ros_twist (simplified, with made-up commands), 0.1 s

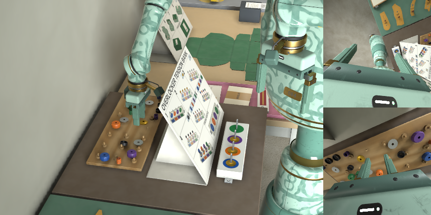R 306 -483 74, -1 0 -100, 87 48 -1, 39. L 389 134 466, 0 0 -100, 0 -100 0, 110. Base. Camera 1264 729 1080, -56 -64 -53, -75 66 -1

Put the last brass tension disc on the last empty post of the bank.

right_twist: {linear: {x: -0.154, y: -0.125, z: -0.063}, angular: {x: 0.00, y: 0.00, z: 0.00}}
right_gripper: {position: 0.039}
left_twist: {linear: {x: 0.000, y: 0.000, z: 0.000}, angular: {x: 0.00, y: 0.00, z: 0.00}}
left_gripper: {position: 0.110}
cmd_vel: {linear: {x: 0.000, y: 0.000}, angular: {z: 0.00}}
